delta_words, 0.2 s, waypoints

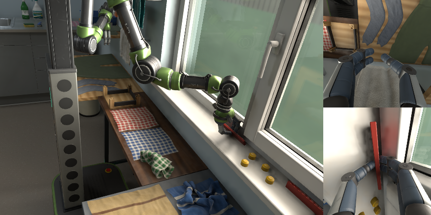R 374 598 934, 54 81 24, 73 -59 34, 7, tips 0 -13 146, 12 12 147, -12 12 147. L -335 484 1745, 0 100 0, -41 0 91, 16, tips 0 18 146, 12 -15 146, -12 -15 146. Base. Camera 822, 5 48 88, 99 -10 0

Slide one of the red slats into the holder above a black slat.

R left 1 down 1 close 7t500531480i500475486m500475486 L away 1 tipaway 0 close 1t500500499i500500500m500500500 B500499500
